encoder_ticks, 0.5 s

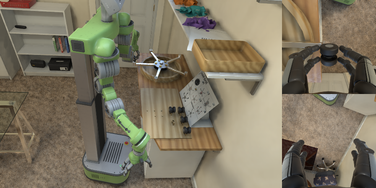R joints 52 -21 78 53 124 142 41, 326 -511 976, 0 0 -100, 86 52 0, 126, tips 18 -74 147, 18 74 147, -18 74 147, -18 -74 147. L joints 91 25 11 75 124 142 46, 75 693 925, 0 0 -100, -98 -21 0, 51, tips 19 34 146, 18 -33 146, -18 -32 146, -18 33 146. Torso joints 789. Base. Camera 368 -1068 1978, -8 75 -65, 98 16 7
2640,1806,2936,2653,3465,3664,2519,126,18,-74,147,18,74,147,-18,74,147,-18,-74,147,3079,2329,2168,2899,3461,3668,2569,51,19,34,146,18,-33,146,-18,-32,146,-18,33,146,789,0,0,2048

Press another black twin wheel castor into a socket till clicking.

2640,1806,2935,2653,3465,3663,2519,126,18,-74,147,18,74,147,-18,74,147,-18,-74,147,3079,2309,2262,2887,3341,3815,2448,61,19,38,147,18,-39,147,-18,-39,147,-18,39,146,790,0,0,2048
